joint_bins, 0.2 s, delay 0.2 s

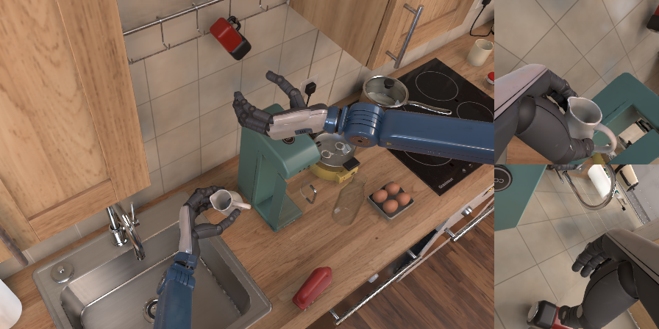R joints 70 66 -85 99 -119 -4 82, 911 -355 535, 99 3 15, 4 90 -44, 72, tips 21 20 176, 30 113 178, 5 113 178, -18 114 173, -39 116 155. L joints 49 -6 -90 19 39 44 106, 855 -232 196, 2 -100 -5, -99 -1 -13, 59, tips 21 -25 177, 30 -104 178, 6 -108 178, -18 -102 172, -39 -104 155. Torso joints 758. Camera 286 196 1330, 46 -39 -80, -59 -81 6

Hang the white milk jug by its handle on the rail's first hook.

128 128 127 128 128 128 128 135 128 128 128 128 128 128 128 128 128 128 128 128 128 128 128 121 134 150 151 149 123 103 83 128 128 128 128 128 128 128 128 128 128 128 128 128 128 128 128
